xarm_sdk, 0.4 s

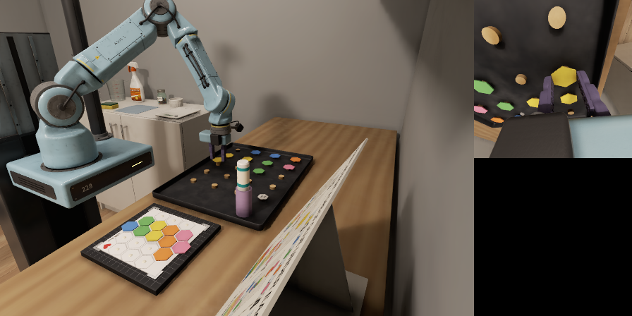R 408 305 817, 1 1 -100, -100 -1 -1, 34. Base. Camera 883 -437 1184, -45 80 -39, 88 48 -2
arm.set_servo_cartesian([408.3, 305.2, 816.5, -179.6, 0.5, -89.6])
arm.set_gripper_position(400)
base.move(0.0, 0.0, 0.0)

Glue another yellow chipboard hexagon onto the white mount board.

arm.set_servo_cartesian([425.5, 234.9, 841.0, -179.6, 0.5, -89.6])
arm.set_gripper_position(367)
base.move(0.0, -0.1, 0.0)
